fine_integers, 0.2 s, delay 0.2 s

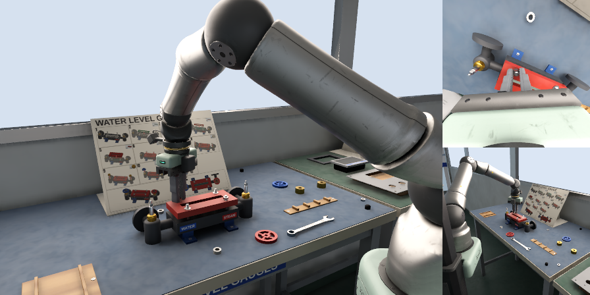R 527 -283 940, 1 0 -100, -40 -91 -1, 14. Camera 321 472 1262, 12 -96 -24, -99 -12 0
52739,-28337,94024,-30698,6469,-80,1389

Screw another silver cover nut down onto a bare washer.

52706,-28347,92621,-29811,9870,45,6
